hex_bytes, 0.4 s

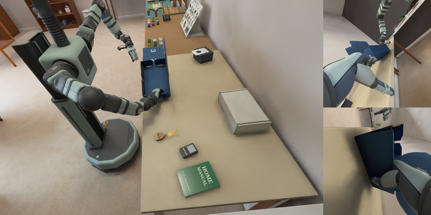R -59 661 717, 52 77 36, -4 -40 91, 4, tips 13 39 103, 17 56 104, 4 56 104, -11 55 102. L -270 595 1092, 22 85 -49, -33 53 78, 81, tips 12 11 103, 18 -89 104, 3 -89 105, -10 -90 103. Base. Camera 1462, -7 72 69, 100 9 0

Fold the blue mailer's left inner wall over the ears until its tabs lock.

8017FF7F7800800800FFF8008008008008008008008008008008008007547E58A9856819833000800800800800800800800800800800800800800800800
